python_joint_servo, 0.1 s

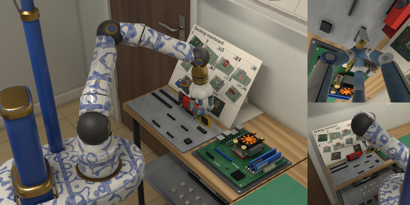R joints -66 51 -75 106 57 66 -43, 505 114 104, 7 2 -100, 97 24 7, 0, tips 0 -7 145, 5 4 146, -5 4 145. Torso joints 537. Base. Camera -156 -1246 1212, 27 77 -57, 94 -35 -4
arm.servo_j([-1.147, 0.885, -1.313, 1.857, 0.990, 1.145, -0.752])
arm.gripper.move(0.000)
arm.move_thumb(0.000, -0.007, 0.145)
arm.move_index(0.005, 0.004, 0.146)
arm.move_middle(-0.005, 0.004, 0.145)
torso.move(0.537)
base.move(0.000, 0.000, 0.000)

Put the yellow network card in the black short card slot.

arm.servo_j([-1.109, 0.862, -1.353, 1.881, 0.950, 1.174, -0.820])
arm.gripper.move(0.040)
arm.move_thumb(0.000, 0.020, 0.125)
arm.move_index(-0.028, -0.016, 0.111)
arm.move_middle(0.028, -0.016, 0.112)
